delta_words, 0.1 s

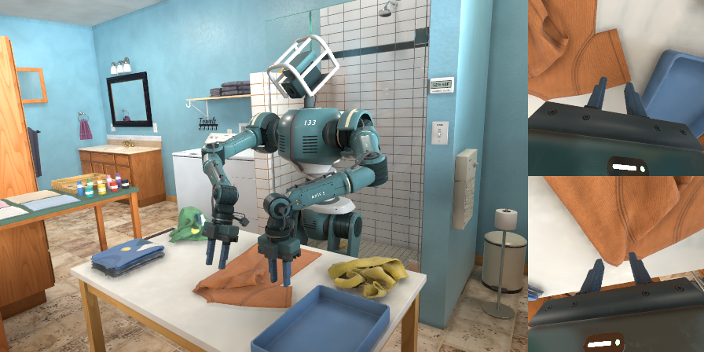R -173 470 1015, -20 94 -26, 78 -1 -62, 45. L 19 476 901, 0 100 -1, 78 -1 -63, 32. Base. Camera 1382, -1 20 98, 100 5 0

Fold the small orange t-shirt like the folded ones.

R left 5 down 2 near 5 tipnear 1 tipleft 1 L right 0 B500500500
